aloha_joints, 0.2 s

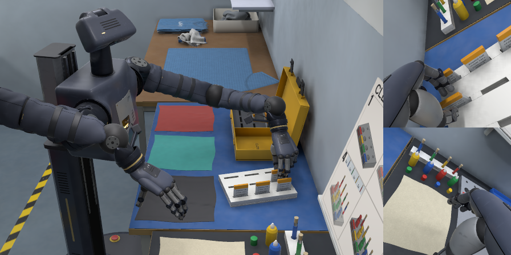R joints 30 134 -32 134 106 -35 26, 367 -395 211, 0 0 -100, 100 0 0, 96, tips 15 -12 123, 21 106 124, 4 106 125, -13 107 122, -28 104 102. L joints 66 23 -57 73 75 -70 -22, 637 56 63, 0 0 -100, -47 88 0, 26, tips 15 -26 124, 24 -67 126, 7 -67 125, -10 -40 66, -22 -39 59. Torso joints 585. Base. Camera 681 -1268 946, -22 85 -48, 97 25 -1
[1.153, 0.399, -0.988, 1.281, 1.308, -1.218, -0.389, 0.27, 0.015, -0.026, 0.124, 0.024, -0.067, 0.126, 0.007, -0.067, 0.125, -0.010, -0.040, 0.066, -0.022, -0.039, 0.059, 0.525, 2.335, -0.555, 2.346, 1.848, -0.603, 0.446, 1.00, 0.015, -0.012, 0.123, 0.021, 0.106, 0.124, 0.004, 0.106, 0.125, -0.013, 0.107, 0.122, -0.028, 0.104, 0.102, 0.585, 0.000, 0.000, 0.000]

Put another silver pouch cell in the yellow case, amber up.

[1.154, 0.399, -0.988, 1.281, 1.308, -1.218, -0.389, 0.19, 0.015, -0.030, 0.124, 0.024, -0.061, 0.126, 0.007, -0.064, 0.125, -0.010, -0.040, 0.066, -0.021, -0.039, 0.059, 0.525, 2.335, -0.555, 2.346, 1.848, -0.603, 0.446, 1.00, 0.015, -0.012, 0.123, 0.021, 0.106, 0.124, 0.004, 0.106, 0.125, -0.013, 0.107, 0.122, -0.028, 0.104, 0.102, 0.585, 0.000, 0.000, 0.000]
